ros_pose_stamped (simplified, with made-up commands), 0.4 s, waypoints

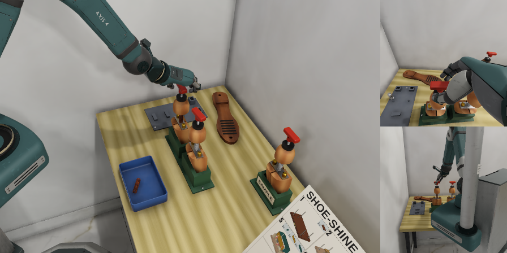R 558 -246 1056, 47 22 -85, 43 -90 0, 47, tips 15 16 124, 21 78 126, 4 78 126. Base. Camera -187 -633 1687, 65 31 -69, 46 -89 4
pose: {position: {x: 0.5581, y: -0.2457, z: 1.0560}, orientation: {x: -0.939, y: -0.212, z: -0.265, w: 0.060}}
gripper: {position: 0.0468}
thumb: {thumb_x: 0.0146, thumb_y: 0.0162, thumb_z: 0.1244}
index: {index_x: 0.0214, index_y: 0.0779, index_z: 0.1257}
middle: {middle_x: 0.0041, middle_y: 0.0781, middle_z: 0.1256}
base: {forward: 0.0000, left: 0.0000, turn_left: 0.000}

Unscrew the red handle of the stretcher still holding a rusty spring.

pose: {position: {x: 0.5577, y: -0.2458, z: 1.0562}, orientation: {x: -0.939, y: -0.212, z: -0.265, w: 0.060}}
gripper: {position: 0.0229}
thumb: {thumb_x: 0.0156, thumb_y: 0.0282, thumb_z: 0.1244}
index: {index_x: 0.0214, index_y: 0.0649, index_z: 0.1257}
middle: {middle_x: 0.0041, middle_y: 0.0661, middle_z: 0.1256}
base: {forward: -0.0001, left: 0.0000, turn_left: 0.000}
